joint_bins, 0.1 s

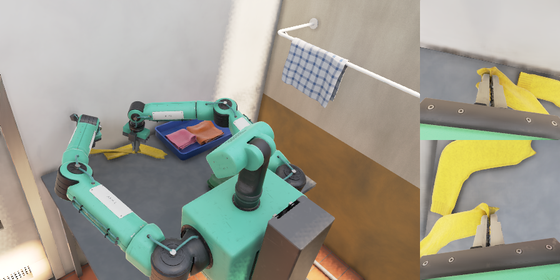R joints 100 12 -105 62 -78 78 -72, 744 -48 103, 8 4 -100, -86 -50 -9, 3. L joints 98 14 -109 51 -89 60 -141, 871 132 106, 44 -3 -90, -1 -100 2, 4. Torso joints 536. Base. Camera -314 552 1100, 55 -57 -61, -66 -74 9

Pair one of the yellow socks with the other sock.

129 135 127 132 128 128 128 12 129 122 126 125 129 127 131 14 127 128 128 128
